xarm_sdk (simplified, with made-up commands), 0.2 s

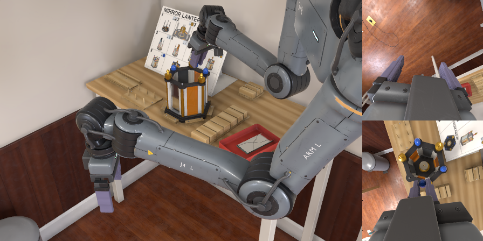R 308 -583 247, 25 -28 -93, -73 -68 1, 19. L 496 63 246, 0 0 -100, 0 -100 0, 94. Base. Camera 282 712 917, 6 -81 -58, -100 -5 -3
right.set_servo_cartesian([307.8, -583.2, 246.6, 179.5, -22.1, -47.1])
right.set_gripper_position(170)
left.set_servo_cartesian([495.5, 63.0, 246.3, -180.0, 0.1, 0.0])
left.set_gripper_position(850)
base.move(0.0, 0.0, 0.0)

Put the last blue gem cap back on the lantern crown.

right.set_servo_cartesian([345.1, -565.8, 230.5, 179.9, -21.9, -45.7])
right.set_gripper_position(0)
left.set_servo_cartesian([496.2, 62.9, 246.6, -180.0, 0.0, 0.0])
base.move(-0.1, 0.0, 0.0)
